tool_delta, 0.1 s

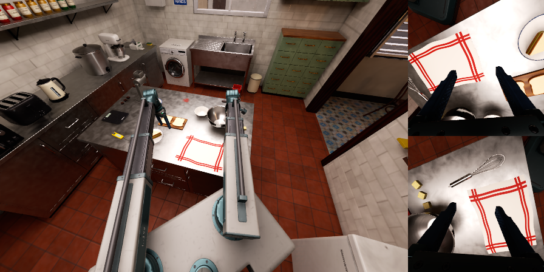R 191 692 647, 14 99 -5, -65 5 -76, 72. L -268 692 649, 14 99 -5, -82 14 56, 72. Camera 991, 0 78 62, 100 0 0

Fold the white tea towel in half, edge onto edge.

R507518499502505490500 L480487502504498534500
